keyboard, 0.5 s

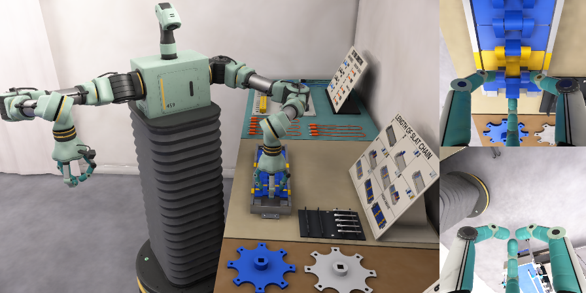R -451 594 959, 0 100 0, -85 0 -53, 12, tips 0 -14 132, 12 7 132, -12 7 133. L 150 740 1102, 0 100 0, 92 0 40, 57, tips 0 39 146, 34 -18 146, -28 -16 146. Base. Camera 807, -2 45 89, 100 4 0

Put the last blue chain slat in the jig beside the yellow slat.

L> f11 w1 x15 thumb 1 0 0 middle -1 1 0
